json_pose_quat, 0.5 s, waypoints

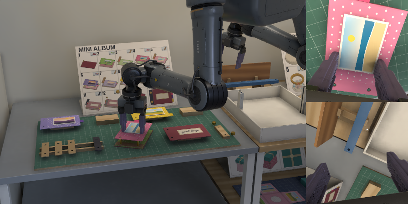R 278 -262 192, 18 0 -98, -98 0 -18, 94. L 296 298 54, 0 0 -100, -86 -51 0, 59. Base. Camera -705 1205 702, 65 -66 -37, -71 -70 -1
{"right": {"position": [0.278, -0.262, 0.192], "rotation": [0.064, -0.704, 0.705, -0.062], "gripper": 0.094}, "left": {"position": [0.296, 0.298, 0.054], "rotation": [0.001, 0.870, -0.493, -0.001], "gripper": 0.059}, "base": [0.000, 0.000, 0.000]}

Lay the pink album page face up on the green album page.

{"right": {"position": [0.278, -0.262, 0.193]}, "left": {"position": [0.295, 0.297, 0.040], "rotation": [0.000, 0.869, -0.495, -0.003], "gripper": 0.053}}
